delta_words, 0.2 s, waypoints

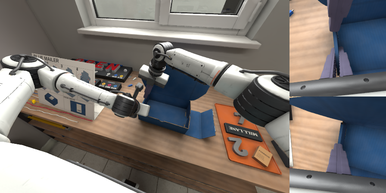R 7 397 398, -23 97 9, 91 25 -33, 0. L -13 454 355, 21 79 58, 94 0 -35, 8. Base. Camera 1275, 0 71 70, 100 0 0

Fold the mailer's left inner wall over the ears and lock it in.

R right 9 up 1 near 15 tipnear 1 ccw 1 tipright 4 L right 8 near 15 ccw 2 close 4 B500500500
